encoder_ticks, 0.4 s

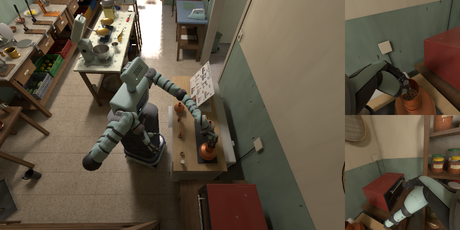R joints 16 103 43 141 -143 122 -84, 361 -321 441, 73 30 -61, 39 -92 2, 81, tips 13 -10 103, 18 89 104, 3 90 105. L joints 87 7 -47 47 56 -72 101, 678 -109 204, 16 -49 -86, -96 -28 -2, 7, tips 13 -28 104, 18 -49 106, 3 -47 105. Torso joints 270. Base. Camera 517 -632 1245, -15 53 -84, 95 32 4
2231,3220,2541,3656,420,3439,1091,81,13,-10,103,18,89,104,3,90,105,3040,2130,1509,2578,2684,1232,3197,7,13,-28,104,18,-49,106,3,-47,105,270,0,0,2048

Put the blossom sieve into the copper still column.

2231,3220,2541,3656,420,3439,1091,81,13,-10,103,18,89,104,3,90,105,3041,2131,1510,2578,2687,1229,3196,13,13,-25,105,18,-51,106,3,-50,105,270,0,0,2048
